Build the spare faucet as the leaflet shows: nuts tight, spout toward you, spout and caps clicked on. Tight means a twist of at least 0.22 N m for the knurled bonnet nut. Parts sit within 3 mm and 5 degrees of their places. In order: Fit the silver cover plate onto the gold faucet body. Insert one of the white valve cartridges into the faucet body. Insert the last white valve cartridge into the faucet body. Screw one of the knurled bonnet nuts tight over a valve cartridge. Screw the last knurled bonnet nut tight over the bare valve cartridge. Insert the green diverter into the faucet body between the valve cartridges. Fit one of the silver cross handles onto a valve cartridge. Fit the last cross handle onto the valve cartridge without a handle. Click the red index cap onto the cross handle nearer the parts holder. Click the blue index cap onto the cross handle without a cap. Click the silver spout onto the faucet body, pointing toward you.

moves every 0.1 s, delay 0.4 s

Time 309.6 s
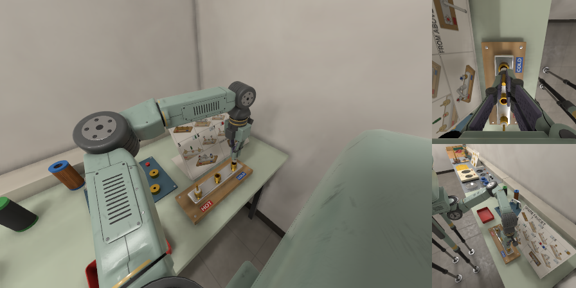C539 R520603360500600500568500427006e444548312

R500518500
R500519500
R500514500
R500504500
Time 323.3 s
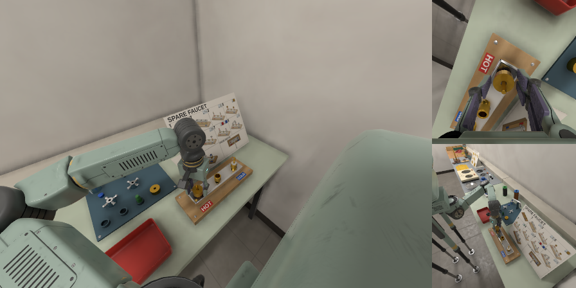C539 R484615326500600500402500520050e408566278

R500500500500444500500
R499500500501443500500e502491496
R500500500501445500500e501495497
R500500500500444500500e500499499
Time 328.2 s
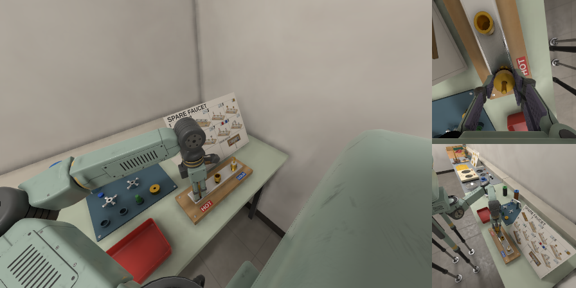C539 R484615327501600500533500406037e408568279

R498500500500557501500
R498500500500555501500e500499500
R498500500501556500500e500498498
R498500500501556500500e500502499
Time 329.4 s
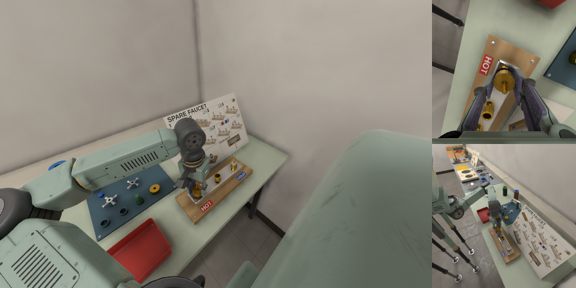C539 R484615326500600500412500548037e408570280

R499499500500500500513
hold
hold
hold
hold
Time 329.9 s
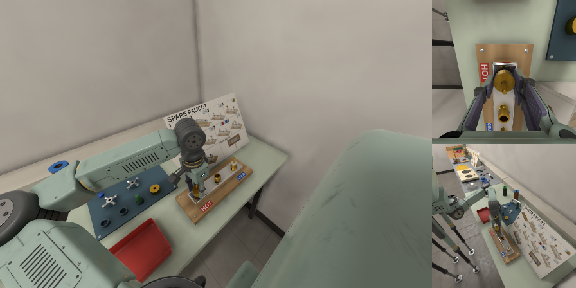C539 R484615326500600500431500572037e408572280

hold
R500500501
hold
R501500500500497500500
R500500499500478500500
R500500500500457500500
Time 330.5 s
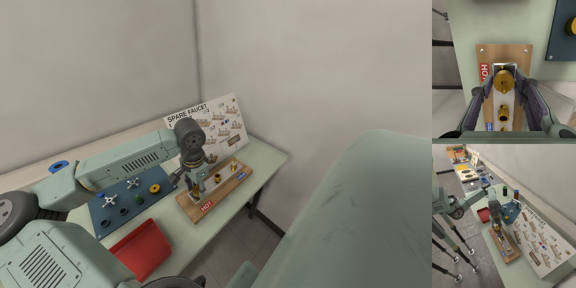C539 R483615326500600500431500572046e408572280

R500500500500446500500
R500500500501444500500
R500500500501445500500
R500500500500444500500
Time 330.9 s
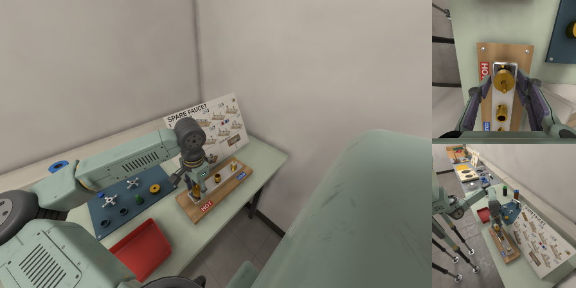C539 R484615326500600500423500563050e408571280

R500500500500443499500
R500500500500444500500
R500500500500443500500
R500499501500444500500e505474492
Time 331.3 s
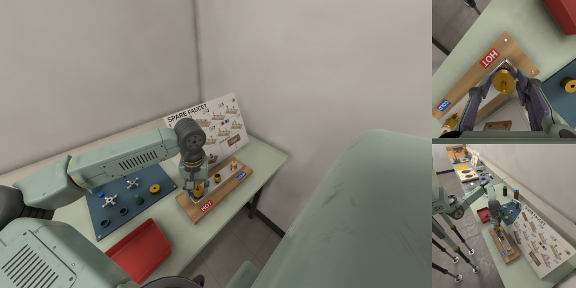C539 R484615326500600500400500491050e408564278

R500499501500443500500e502486495
R500500500500444500500e499496497
R500501500501445500500e497504499
R499500500500443500500e499501499
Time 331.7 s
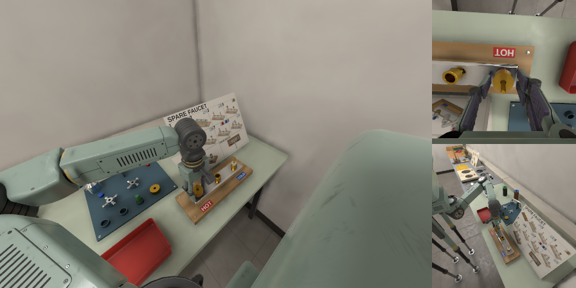C539 R484615326500600500438500422050e409555275

R500500499500445500500e501497499
R500500500500444500500e499500499
R500500500500444500500
R500500500500444500500e500500500
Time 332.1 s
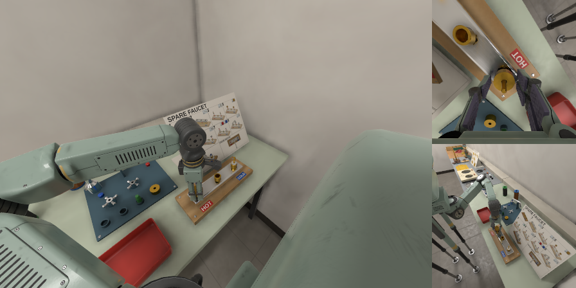C539 R483615326500600500515500401050e410551274

R500500500500445500500e500499499
R500500500500444500500e498506501
R499500500500444500500e500501500
R500500500500444500500e499505502
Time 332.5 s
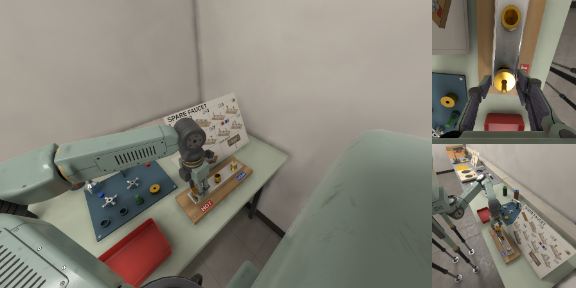C539 R483615326500600500581500442050e410550273

R500500500500444500500e501498500
R501500500500443500500e500500500
R500500499500443500500e501498499
R500500500500448500500
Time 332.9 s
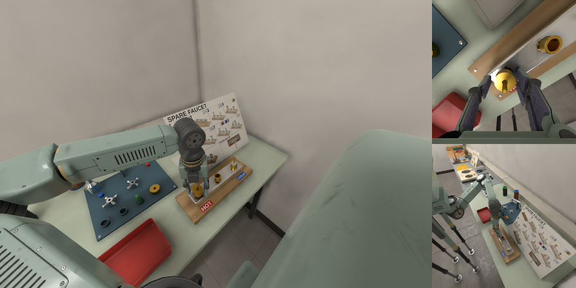C539 R483615326500600500598500518050e410551273

R500500500500466500500
R500499500500487500500
R500500500
hold
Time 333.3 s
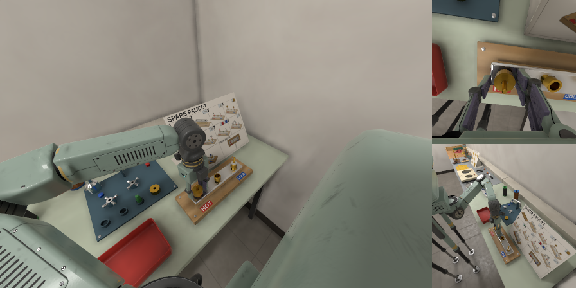C539 R483615326500600500555500583050e410551273

hold
hold
R500500500500500500478
hold
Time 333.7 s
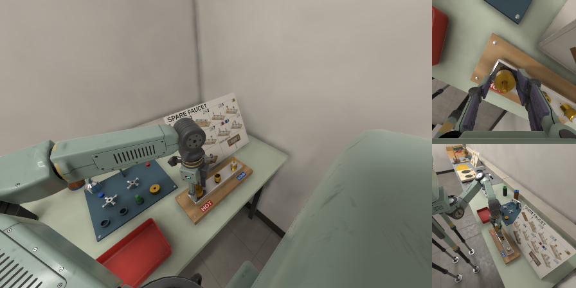C539 R483615326500600500528500596050e411548272

hold
hold
hold
hold
hold
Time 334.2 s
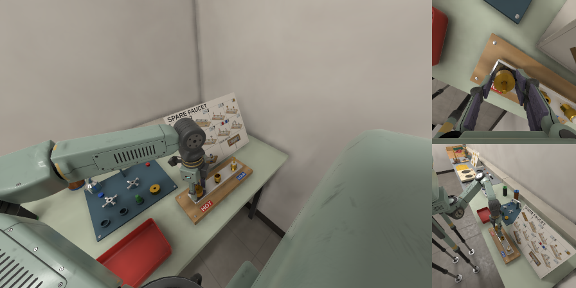C539 R483615326500600500528500596042e411548273

hold
R500500499500512500500e499508503
R500500499500533500500
R500500499500550500500
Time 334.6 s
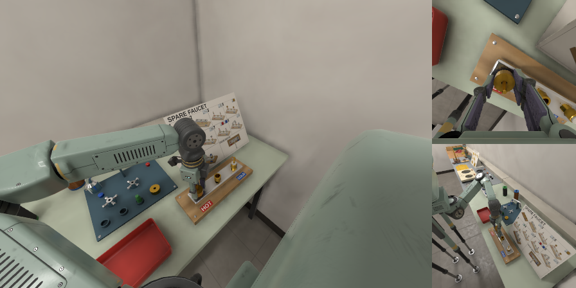C539 R483615326500600500528500596037e411548272

R500500499500556500500
R500500499500556500500e496524508
R500500499500557500500
R500500499500557500500
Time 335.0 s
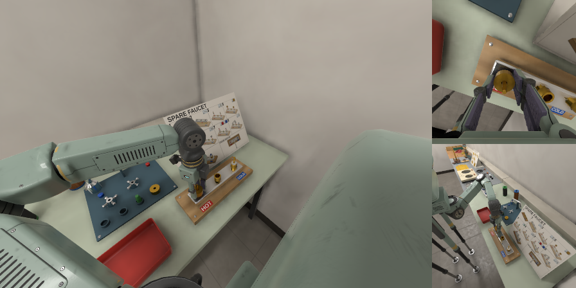C539 R483615326500600500547500588037e410551273

R500500499500558500500
R499500499500557500500e499522506
R499500498500557500500e499515503
R499500498500557500500e501501500
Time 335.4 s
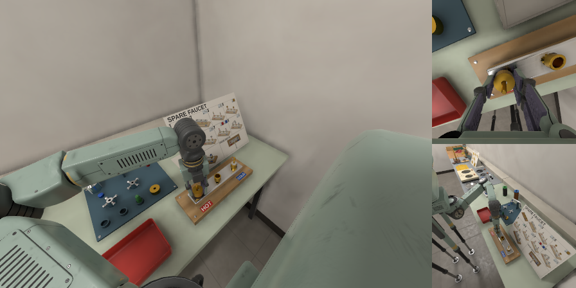C539 R484616327500600500596500529037e408560276

R499500498500557501500
R499500499500557501500e501497500
R498500499500558501500e500497499
R498500499500556501500
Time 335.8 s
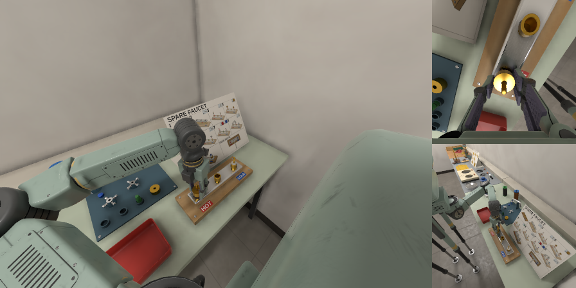C539 R484615327500600500587500451037e408568279

R498500499500558501500e500500500
R498500499500556501500e499499499
R498500499500557501500
R498500500501557501500e499498498
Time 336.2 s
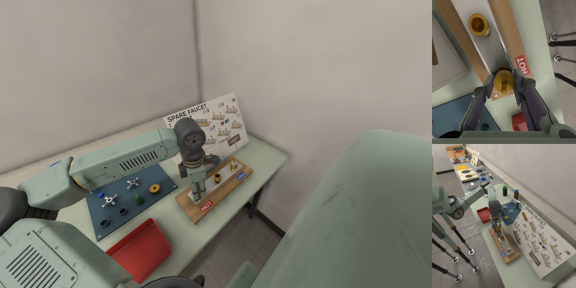C539 R484615327501600500525500403037e408567278

R498500500501557501500e500495498
R498500500501557500500e500498498
R498500500500558500500e499499498
R498500500500558500500
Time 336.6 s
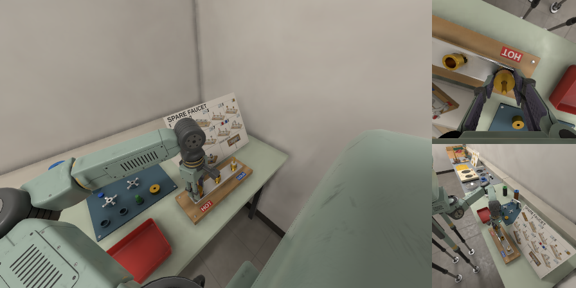C539 R484616326501600500447500415037e408569279

R498500500500556500500e500503500
R499500500500556500500e499497498
R499500500500556500500
R499500501500544500500
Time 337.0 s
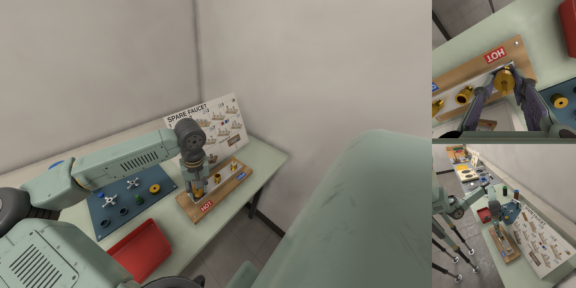C539 R484616326500600500402500481037e408567279

R499500500500523500500
hold
hold
hold
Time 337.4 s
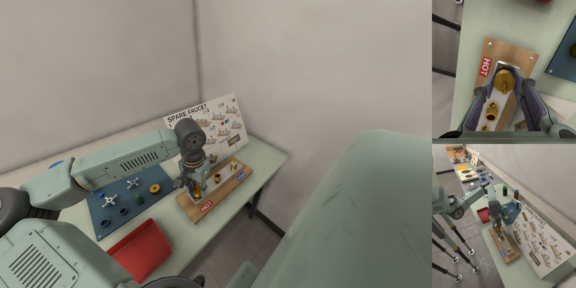C539 R484616326500600500418500557037e408568279

R499500500500500500513
hold
hold
hold
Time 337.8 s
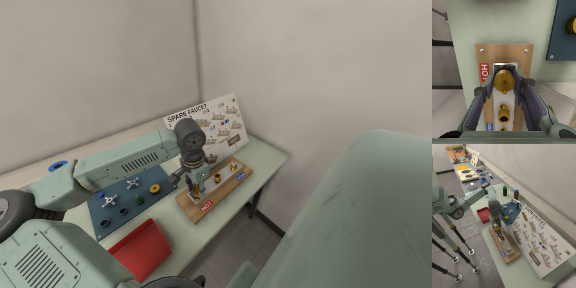C539 R484616326500600500431500572037e408570280

hold
hold
R501500500500488500500
R501500501500466500500
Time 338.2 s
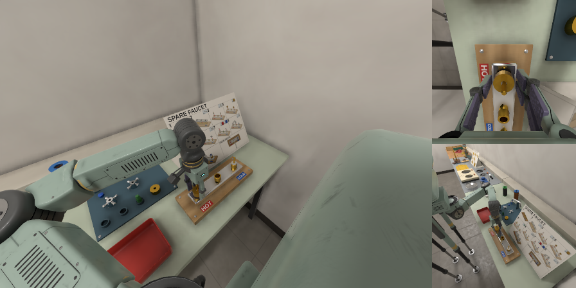C539 R483616326500600500431500573050e408571279

R500500500500449500500
R500499500500443500500
R500500500500444500500
R500500500500443500500
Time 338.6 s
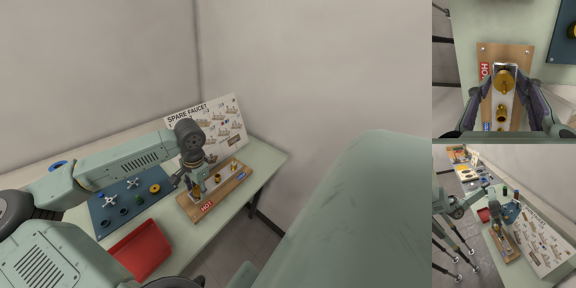C539 R484616326500600500423500564050e408570279

R500500500500444500500e502475491
R499500500501444500500
R500500500501443500500
R500500500500444500500e503487496
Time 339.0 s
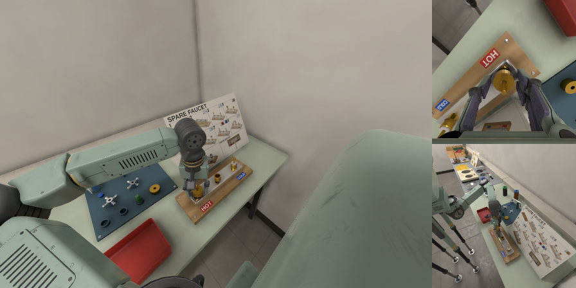C539 R484616326500600500401500489050e408562277

R500500501500443500500e501497500
R500499500500443499500
R500499500500443499500e499501499
R500500500500444500500e500500500
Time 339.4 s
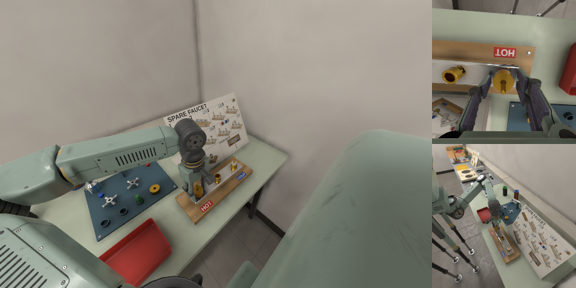C539 R484616326500600500439500420050e410552274

R500501501500443500500e499506502
R500500500500443500500e501498499
R500499500500443500500e499501500
R499500499500442500500e500497498
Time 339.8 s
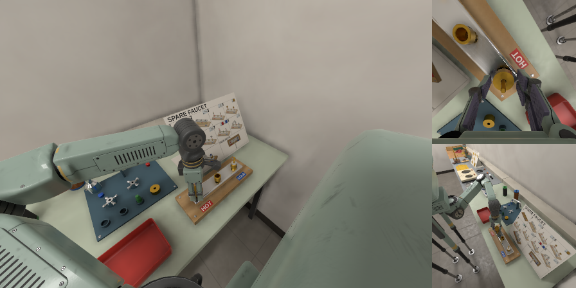C539 R483615326500600500516500401050e410551273

R500501500500456500500
R500500500500477500500
hold
hold
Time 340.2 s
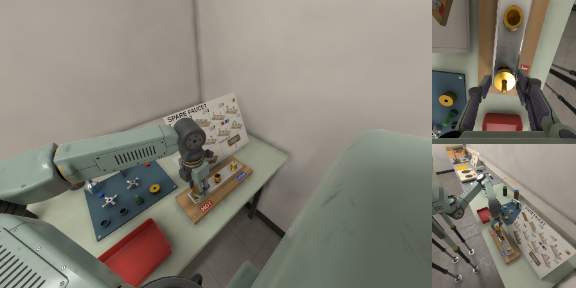C539 R483615327500600500583500444050e410551274

R500500500500500500500
hold
hold
R500500500500500500478
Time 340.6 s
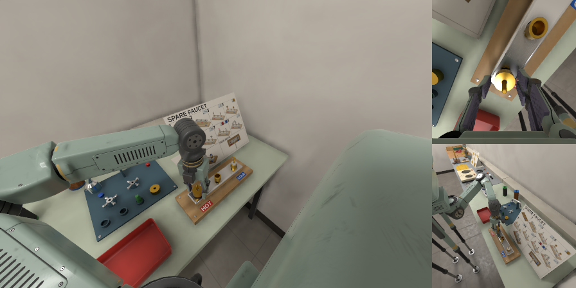C539 R483615326500600500596500472050e411549273

hold
hold
hold
hold
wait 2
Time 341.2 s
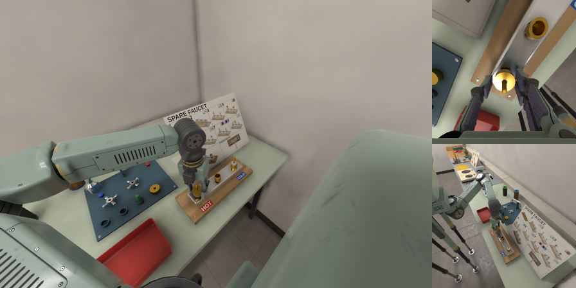C539 R483615326500600500596500472040e411549273

hold
R499500500500512500500
R499500500500533500500
R499500500500549500500
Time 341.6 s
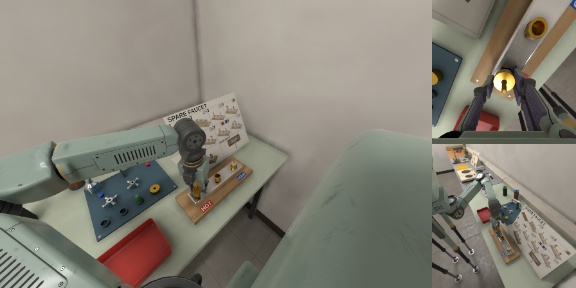C539 R484615326500600500596500472037e411549273

R500500500500553500500
R500500500500555500500
R500500500500556500500
R500500500500555500500e497523507
